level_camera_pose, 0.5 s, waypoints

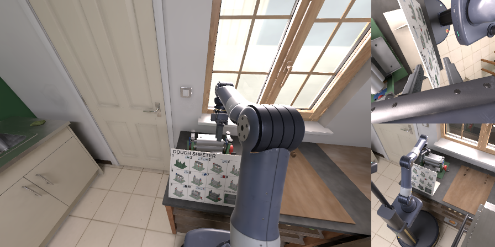R 159 421 434, -6 90 -44, -12 -44 -89, 42. Base. Camera 798, 0 61 79, 100 0 0
R540605358494590456488456411042 B500500500

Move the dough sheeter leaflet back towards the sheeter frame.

done
